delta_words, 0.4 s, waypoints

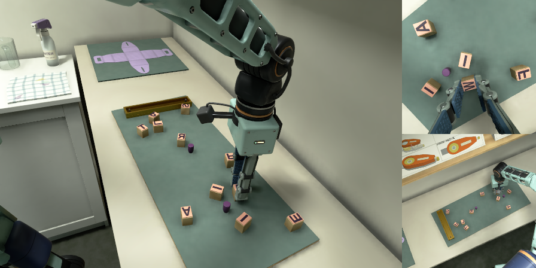R 101 432 405, 0 100 0, -15 0 99, 25. Base. Camera 476, 3 60 80, 100 -5 0

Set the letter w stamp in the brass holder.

R up 6 close 24 B500500500
